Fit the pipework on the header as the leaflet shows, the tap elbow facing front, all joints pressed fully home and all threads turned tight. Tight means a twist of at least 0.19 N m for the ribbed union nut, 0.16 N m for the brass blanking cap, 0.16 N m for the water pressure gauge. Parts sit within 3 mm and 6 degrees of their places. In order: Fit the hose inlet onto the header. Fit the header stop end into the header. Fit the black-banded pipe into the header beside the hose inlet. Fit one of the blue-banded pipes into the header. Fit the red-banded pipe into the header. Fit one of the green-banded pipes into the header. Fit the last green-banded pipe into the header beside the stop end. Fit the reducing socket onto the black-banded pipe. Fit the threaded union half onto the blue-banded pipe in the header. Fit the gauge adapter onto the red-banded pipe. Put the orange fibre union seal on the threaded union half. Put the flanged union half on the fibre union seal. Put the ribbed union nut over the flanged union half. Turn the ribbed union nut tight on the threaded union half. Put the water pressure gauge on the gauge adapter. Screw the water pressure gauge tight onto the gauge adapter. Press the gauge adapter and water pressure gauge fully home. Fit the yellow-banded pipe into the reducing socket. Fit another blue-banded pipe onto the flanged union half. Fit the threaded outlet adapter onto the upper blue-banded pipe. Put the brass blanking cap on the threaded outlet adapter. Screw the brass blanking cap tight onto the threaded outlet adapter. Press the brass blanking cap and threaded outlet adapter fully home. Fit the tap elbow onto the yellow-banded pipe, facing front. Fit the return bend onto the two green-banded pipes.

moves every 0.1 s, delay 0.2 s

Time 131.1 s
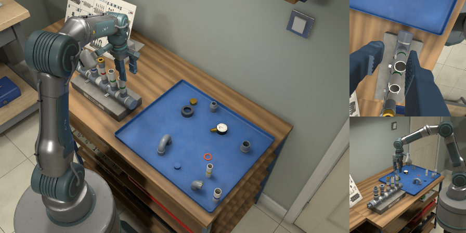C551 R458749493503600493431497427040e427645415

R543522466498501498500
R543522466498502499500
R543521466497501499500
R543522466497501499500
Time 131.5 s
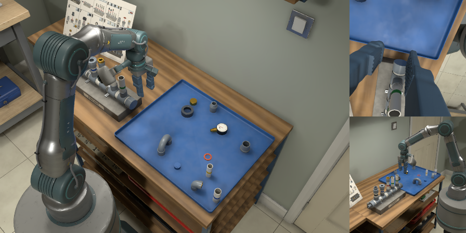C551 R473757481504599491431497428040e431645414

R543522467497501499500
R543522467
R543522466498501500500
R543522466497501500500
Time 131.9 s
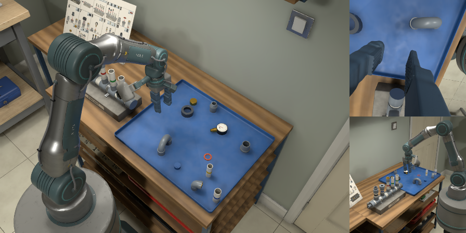C551 R492767467504599487429494430040e442648414

R543522467497501500500
R543522468498501500500
R542521467498501500500
R542522467497501500500
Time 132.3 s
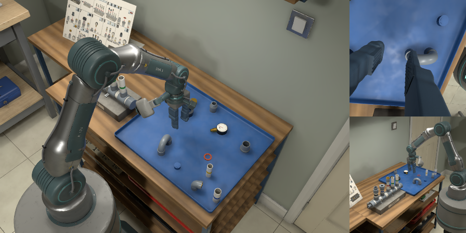C551 R509777454502599484428491431040e454653414

R543522467497500500500
R542522468497500500500
R539521470498500500500
R528519478
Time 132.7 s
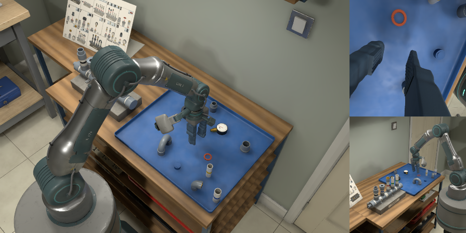C551 R527786440500598481428487432040e468661413

R515517487
R505509495499500499500
hold
R500499500
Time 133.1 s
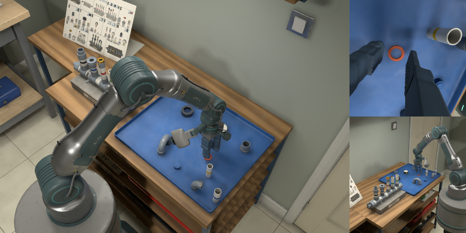C551 R536793433499598480428486432040e475665412

hold
hold
hold
R498498500
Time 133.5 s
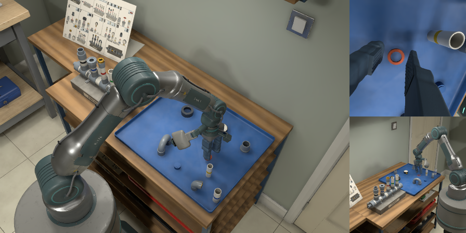C551 R537794432500598479428486432040e475666413

R497498501
R497498502
hold
hold
R499499500
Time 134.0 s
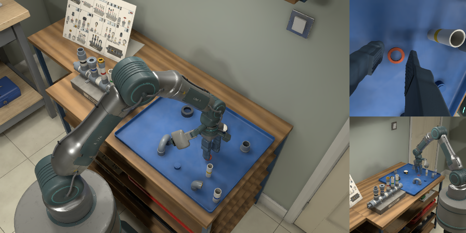C551 R536794433500598479428486432040e475666413

hold
R499502499
R499507497
R500513496500500500497
R500514497500501500497
R500512499500501499495
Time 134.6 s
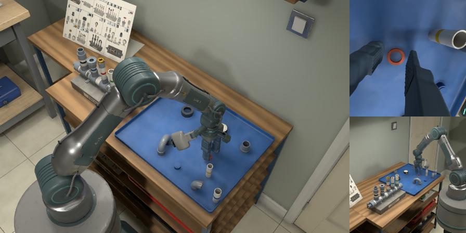C551 R537797432500598479428486432040e476667413

R499508500500500499500
R499504501500500500495
hold
R499503501500500500497
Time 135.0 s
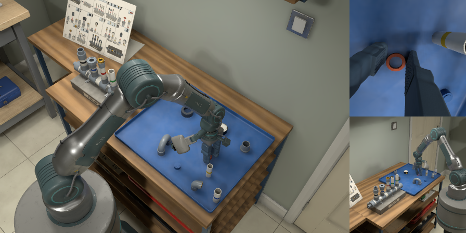C551 R537800432501598480427486433031e478669414

hold
hold
R499499501500500500496
R499495500500500500508
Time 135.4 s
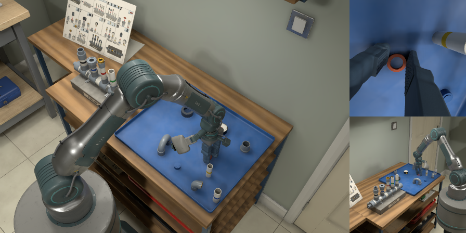C551 R537801432500598480428486432031e478669414

R499491500
R498488499
R498491500
hold
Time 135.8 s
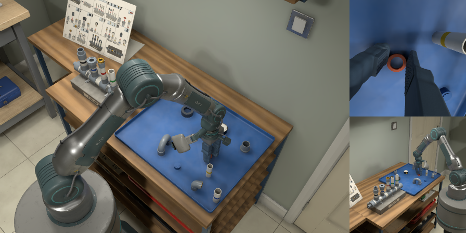C551 R537798432500598480428486432031e477668413

hold
hold
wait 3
R499488500
R498477500
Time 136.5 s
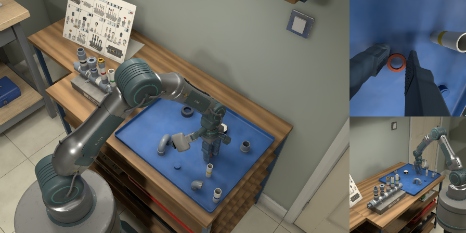C551 R537798432500598480428486432031e477668413

R495460503
R489452507
R481447514
R473452520
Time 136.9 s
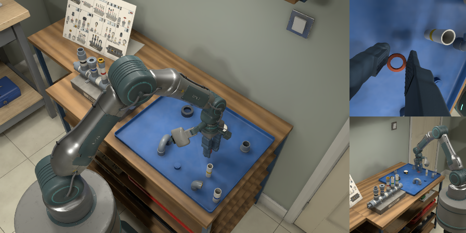C551 R536784433501598480428487432031e470661411

R464461527500499500500
R458470531
R454478534
R454482536
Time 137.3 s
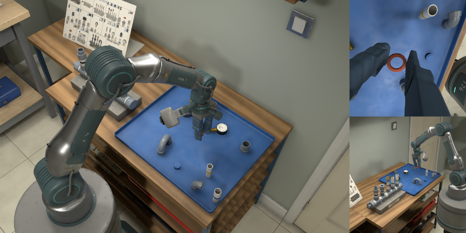C551 R523768443502598480428487432031e457653410

R453485536500499501500
R452485536
R452485536501499500500
R452485536
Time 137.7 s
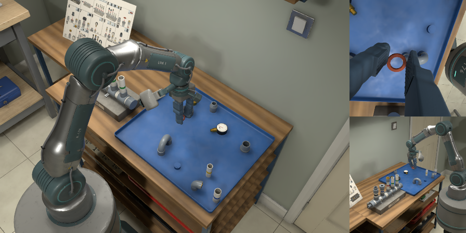C551 R504762457502598479429487431031e446649413

R453485536
R453486536501499501500
R453486536
R453485536501499501500
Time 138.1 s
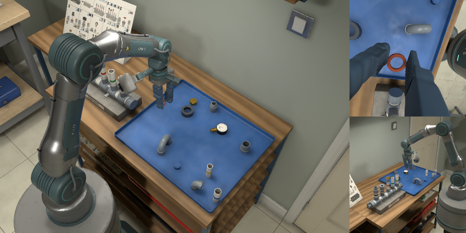C551 R486756472503598480429488430031e437647415

R453485536
R453485536500499501500
R453485536500498501500
R453485536
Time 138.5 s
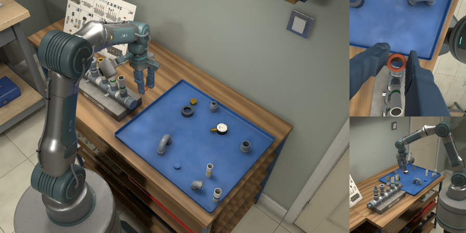C551 R467750486503598480430488430031e430647420

R453486536
R453485536501499501500
R453486536500498501500
R454485535500498501500
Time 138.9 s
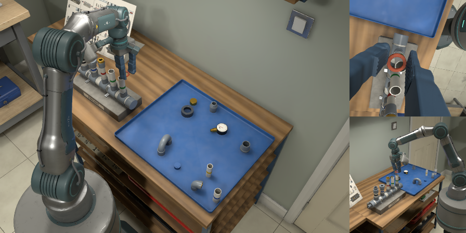C551 R448745501504598480431488428031e424650426

R454485535500498501500
R454485535
R453488535500498501500
R455495534
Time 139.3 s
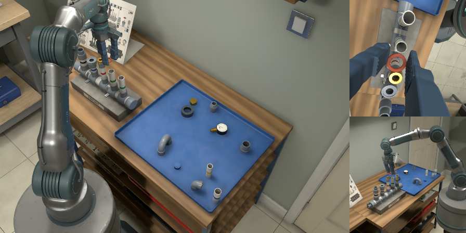C551 R430739515504598480433487427031e418655436

R462512528
R471529521501499501500
R484534512
R493527504
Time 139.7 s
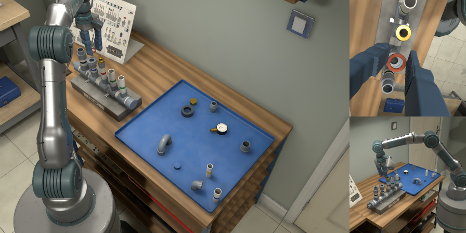C551 R414743527504598479435487426031e412663447

R499514499
hold
hold
hold
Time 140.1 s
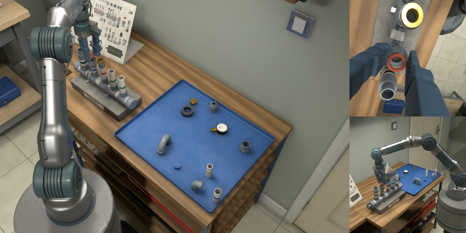C551 R412750528503598480435487425031e411665449

hold
R501499498
R502499497
hold
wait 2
